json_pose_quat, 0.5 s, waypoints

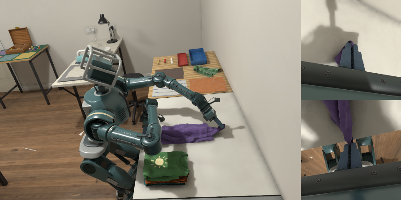R 242 -68 57, -34 0 -94, 0 -100 0, 3. L 702 -62 57, 60 -31 -73, -11 -94 32, 4. Base. Camera 475 -1178 950, -13 85 -51, 99 6 -14
{"right": {"position": [0.242, -0.068, 0.057], "rotation": [0.001, -0.985, 0.001, 0.171], "gripper": 0.003}, "left": {"position": [0.702, -0.062, 0.057], "rotation": [0.169, 0.931, 0.002, 0.324], "gripper": 0.004}, "base": [0.000, 0.000, 0.000]}

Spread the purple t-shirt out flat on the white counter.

{"right": {"position": [0.241, -0.061, 0.036], "rotation": [0.005, -0.986, -0.001, 0.169], "gripper": 0.005}, "left": {"position": [0.703, -0.056, 0.037], "rotation": [0.155, 0.935, 0.001, 0.318], "gripper": 0.000}}
